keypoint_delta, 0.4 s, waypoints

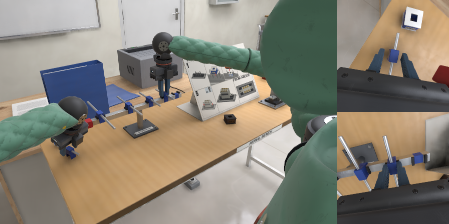R -24 424 972, -1 100 0, 81 0 59, 19. L -362 519 709, -35 88 32, 56 -8 83, 40. Base. Camera 560, -1 47 88, 100 2 0

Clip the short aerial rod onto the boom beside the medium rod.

R500500501483500487517500511 L500500499478502470522496535 B500500500
